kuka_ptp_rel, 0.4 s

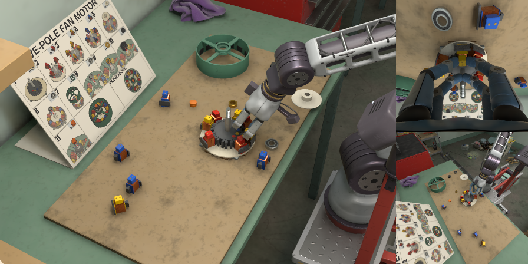R joints -29 -25 134 -16 50 -53, 615 109 84, 42 0 -91, -1 100 0, 9, tips 18 -11 146, 18 14 146, -18 6 144, -18 -6 144. Torso joints 138. Base. Camera 240 1013 1005, 35 -63 -70, -88 -48 -1

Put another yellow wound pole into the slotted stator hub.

PTP_REL {A1 0.03, A2 0.13, A3 0.52, A4 -0.14, A5 -0.63, A6 0.19}
GRIP(0.0)
